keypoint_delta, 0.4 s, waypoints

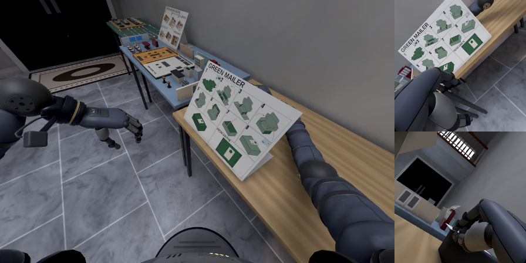R 267 443 652, -50 52 69, -31 -85 42, 0, tips 15 40 124, 22 54 126, 4 55 125, -13 54 121, -28 50 109. L -216 349 264, 6 100 3, -91 7 -40, 45, tips 15 -17 125, 21 -77 125, 4 -77 125, -13 -78 122, -27 -80 109. Base. Head 0 49. Camera 1302, 0 75 66, 100 0 0

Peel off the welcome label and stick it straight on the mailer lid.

R499495499500501500500501500t501512496i499489496m500498499r501497499l500500500 L500500501505500501496501497t500500500i500500500m500500500r500500500l499500500 B500500500
